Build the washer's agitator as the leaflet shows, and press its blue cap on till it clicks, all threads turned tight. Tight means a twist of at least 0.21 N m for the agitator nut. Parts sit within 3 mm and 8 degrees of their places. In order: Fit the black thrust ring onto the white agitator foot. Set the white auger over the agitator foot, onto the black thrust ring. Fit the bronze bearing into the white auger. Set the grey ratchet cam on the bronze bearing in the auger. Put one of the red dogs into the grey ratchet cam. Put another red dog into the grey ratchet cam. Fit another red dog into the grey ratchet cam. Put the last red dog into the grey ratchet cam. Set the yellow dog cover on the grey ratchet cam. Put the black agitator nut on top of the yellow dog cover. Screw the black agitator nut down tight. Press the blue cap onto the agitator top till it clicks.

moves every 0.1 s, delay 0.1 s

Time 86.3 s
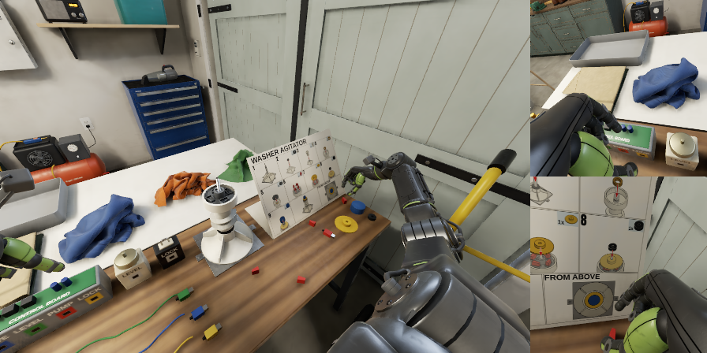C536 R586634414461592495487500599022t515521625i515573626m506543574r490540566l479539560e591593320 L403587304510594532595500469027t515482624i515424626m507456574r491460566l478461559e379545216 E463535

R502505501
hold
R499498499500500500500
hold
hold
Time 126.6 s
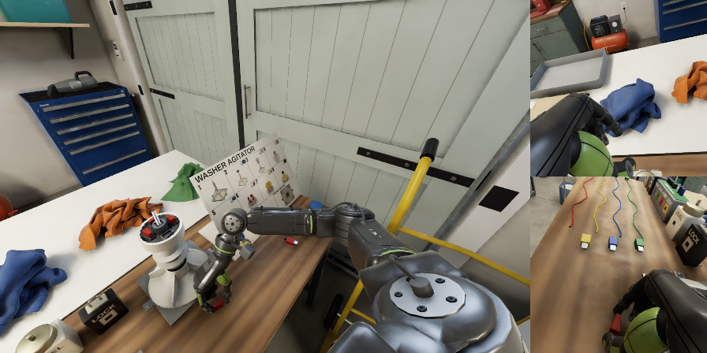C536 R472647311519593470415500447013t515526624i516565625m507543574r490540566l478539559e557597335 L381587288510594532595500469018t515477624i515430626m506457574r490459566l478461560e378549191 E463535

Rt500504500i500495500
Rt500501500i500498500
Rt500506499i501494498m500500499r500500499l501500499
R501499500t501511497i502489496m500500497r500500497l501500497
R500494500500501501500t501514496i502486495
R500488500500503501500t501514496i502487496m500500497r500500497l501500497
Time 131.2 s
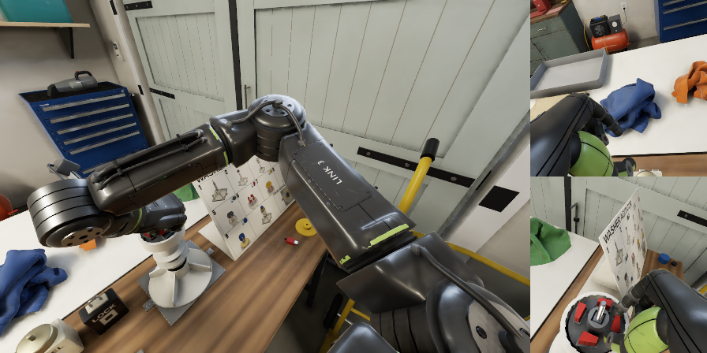C536 R446590329472593523563500578009t515529624i515560625m507545562r490542556l478541551e508535333 L381587288510594532595500469018t515477624i515430626m506457574r490459566l478461560e379548191 E463535

R503502501e500495498
R503503501e500494498
R503502500e501493498
R502502500e500495498
R502501500
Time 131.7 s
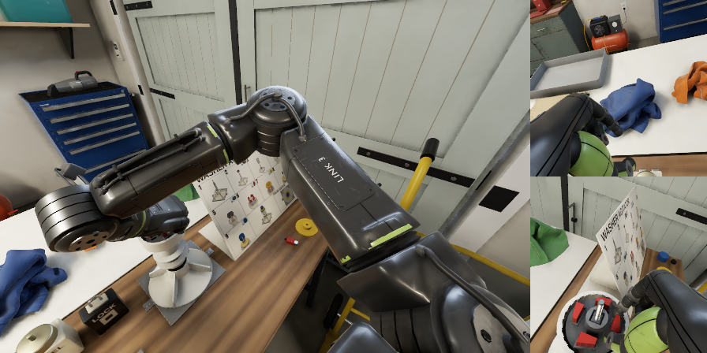C536 R447592329472593524564500577009t515529624i515560625m507545562r490542556l478541551e508531332 L381587288510594532595500469018t515477624i515430626m506457574r490459566l478461560e379548191 E463535

R502501500
hold
R502501500
R502501500
R501501500
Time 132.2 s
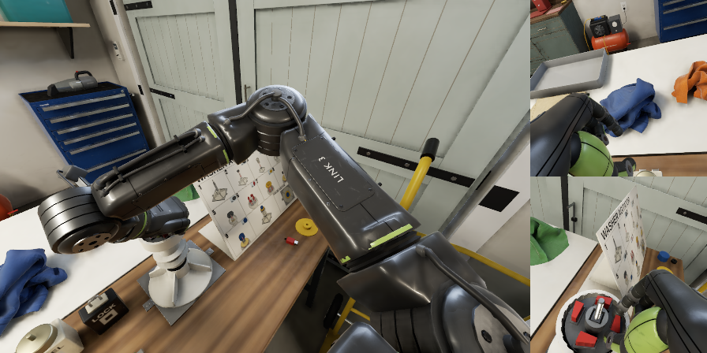C536 R447593329472593524564499577009t515529624i515560625m507545562r490542556l478541551e508531332 L381587288510594532595500469018t515477624i515430626m506457574r490459566l478461560e379548191 E463535

R501501500
R501502500
R502502500
R502502500
R501499500
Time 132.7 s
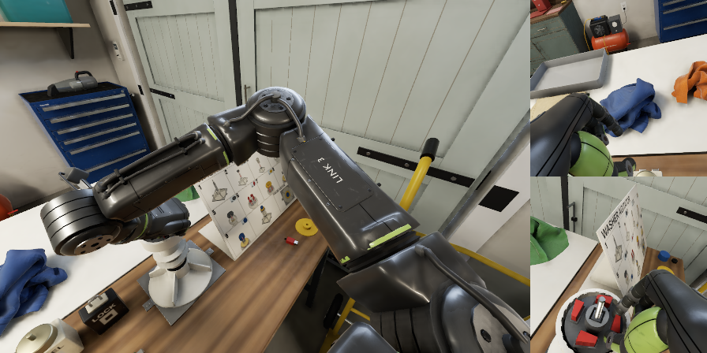C536 R447594329472593524564499577009t515529624i516560625m507545562r490542556l478541551e508532332 L381587288510594532595500469018t515477624i515430626m506457574r490459566l478461560e379548191 E463535

hold
hold
hold
hold
hold
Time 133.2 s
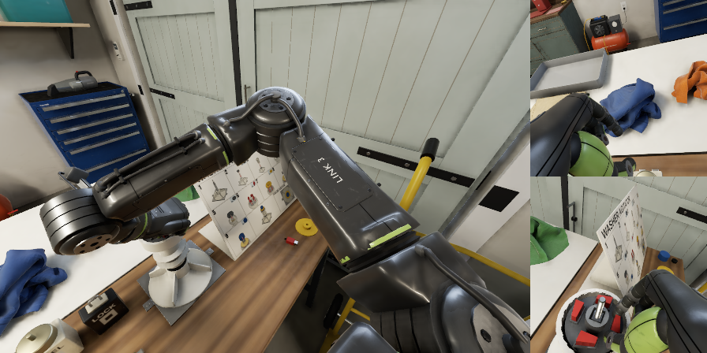C536 R447594329472593524564499577009t515529624i516560625m507545562r490542556l478541551e508532332 L381587288510594532595500469018t515477624i515430626m506457574r490459566l478461560e379548191 E463535

Rt501508498i501493498
R501499500t499500500i500499500
Rt500498500i500502500
Rt500496500i500504500
Rt501490500i500512500m500500502r500499502l500499501
Rt500489500i499514500m500497504l501498505
Rt500494500i500509500m499499508r500499506
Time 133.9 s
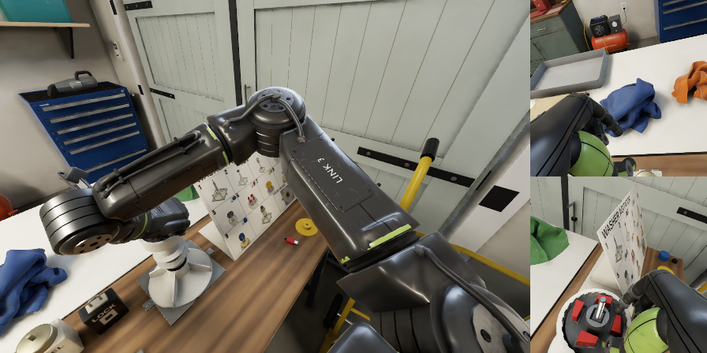C536 R446594329472593524564499577021t515521625i515570626m507545564r490541557l478540551e508532332 L381587288510594532595500469018t515477624i515430626m506457574r490459566l478461560e379548191 E463535

Rm499499507r500499504
Rm500501506l500500502
Rm500500504r500500502l500500502
hold
Ri499501500r500500502l500500502
Rr500500502
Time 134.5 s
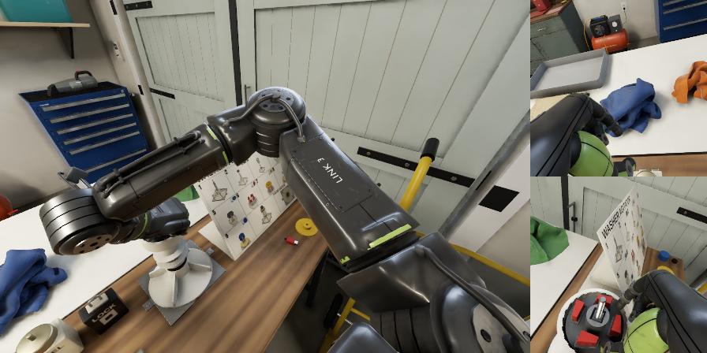C536 R446594329472593524564499577027t515517624i515575626m506543574r490540563l478539558e508532332 L381587288510594532595500469018t515477624i515430626m506457574r490459566l478461560e379548191 E463535

Rr500500502l500500502
R501496500500499500500i500502500r500500502
R502491500500498500500
R503482500500494501500i500501500e509486499
R504473501500489501500i500499500e518474497
R510468504499484500500e530473501
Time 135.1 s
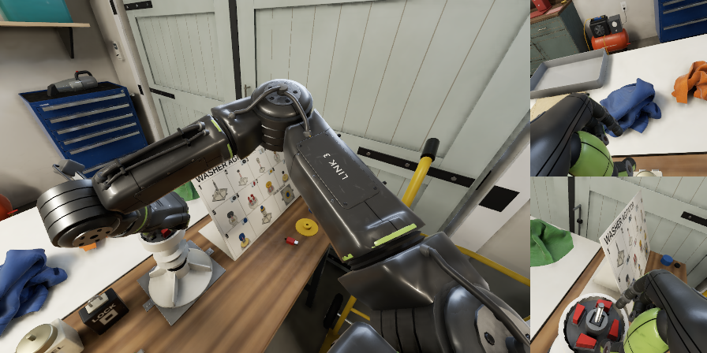C536 R447589329470593522559500581028t515517624i515577626m506543574r490540566l478539560e510529332 L382587288510594532595500469018t515477624i515430626m506457574r490459566l478461560e379549191 E463535

R518468509499478499500e545482508
R527476515500474500500e560493515
R537488520500473500500
R542497523500472499500
R545504525500472499500
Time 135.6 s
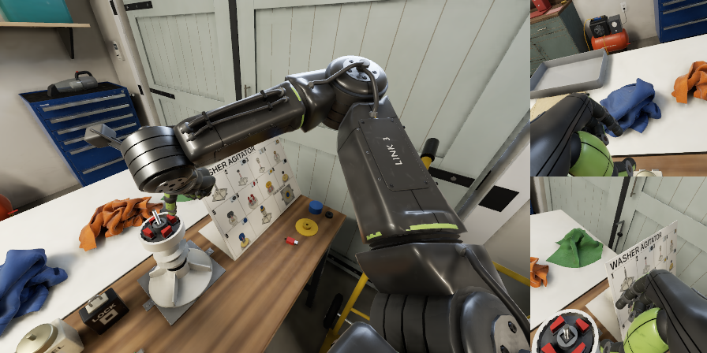C536 R459577336465593507520500598028t515517624i515576626m506543574r490540566l478539560e536522337 L381587288510594532595500469018t515477624i515430626m506457574r490459566l478461560e379548191 E463535

R546508525500472500500
R546510525500472500500
R546510525500472499500
R546510525500472499500
R545510525500471499500
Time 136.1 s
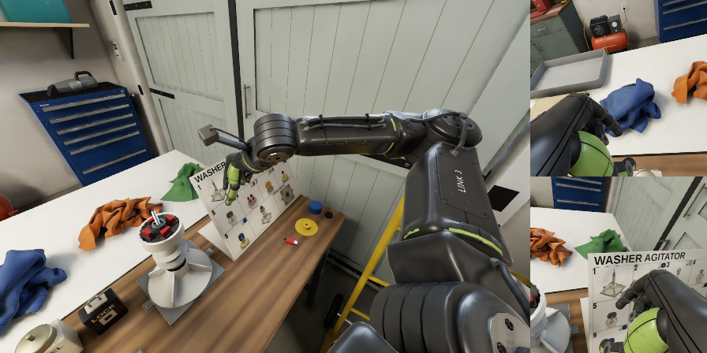C536 R480582348466594489473501596028t515517624i515576626m506543574r490540566l478539560e580541335 L381587288510594532595500469018t515477624i515430626m506457574r490459566l478461560e378549191 E463535

R545510524501471499500
R544510524501471500500
R544510524501471500500
R543512524501471500500
R542515522501471500500
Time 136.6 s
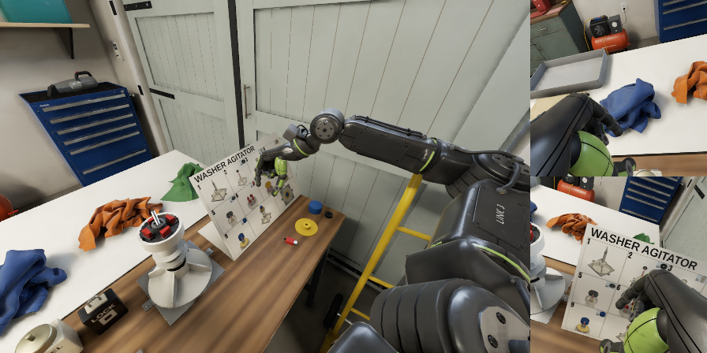C536 R506588362478593472425501566028t515517625i515576626m506543574r490540566l478539560e600555323 L381587288510594532595500469018t515477624i515430626m506457574r490459566l478461560e378549191 E463535

R540519521501471500500
R537523519501471500500
R534529517501471499500
R531534516502471499500
R527538514502471500500e473498522
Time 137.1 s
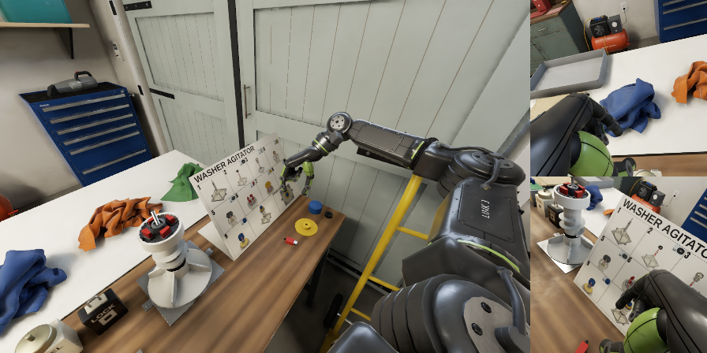C536 R525599372492593465403501524028t515517625i515576626m506543574r490540566l478539560e597556325 L381587288510594532595500469018t515477624i515430626m506457574r490459566l478461560e378549191 E463535

R523541512501471500500e468501524
R519543510501472500500e463506525
R517546508501472500500e458513524
R514543507501475500500
R511538505501479500500
